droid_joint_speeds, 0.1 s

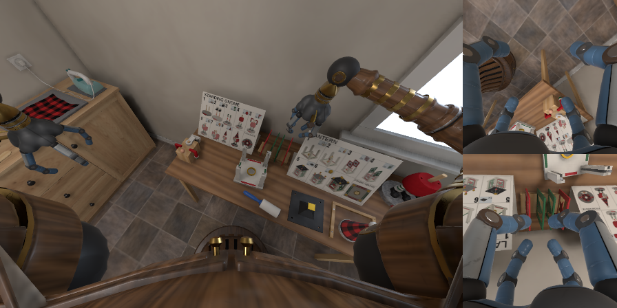R joints 68 82 -86 121 86 -90 32, 593 -309 331, 8 11 -99, 94 33 11, 46, tips 0 -33 179, 33 0 179, 0 33 179, -33 0 179. L joints 102 86 -86 114 88 -95 -106, 440 649 343, 0 0 -100, 45 89 0, 130, tips 0 75 179, 74 0 179, 0 -74 179, -75 0 179. Torso joints 402. Base. Head 0 57. Camera 105 1 870, 54 0 -84, 0 -100 0

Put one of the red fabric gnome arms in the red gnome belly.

[-0.56, 0.00, -0.02, -0.10, -0.07, 0.07, 0.43, 0.76, 0.000, 0.000, 0.000, 0.000, 0.000, 0.000, 0.000, 0.000, 0.000, 0.000, 0.000, 0.000, 0.00, 0.02, 0.02, 0.00, 0.03, -0.01, 0.00, 0.33, 0.000, 0.000, 0.000, 0.000, 0.000, 0.000, 0.000, 0.000, 0.000, 0.000, 0.000, 0.000, -0.015, 0.000, 0.000, 0.00, 0.00, 0.00]
